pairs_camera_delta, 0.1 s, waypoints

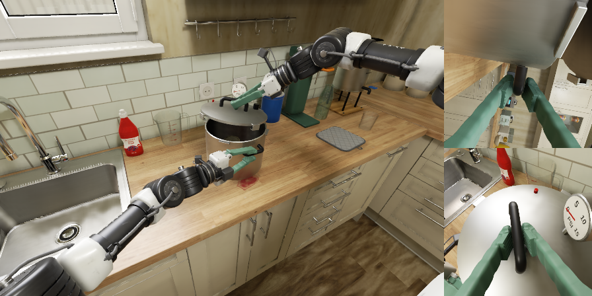R 51 -158 721, -77 35 53, 28 -56 78, 11. L 99 21 700, 79 -30 54, 6 -83 -55, 13. Camera 589, 0 -81 -59

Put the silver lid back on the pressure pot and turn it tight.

R: position x=+8 y=+19 z=+17 rotation rx=+0.4 ry=-0.1 rz=+0.1 grip=-11 | L: position x=+0 y=+0 z=+1 rotation rx=+0.0 ry=+0.2 rz=-0.1 grip=-13
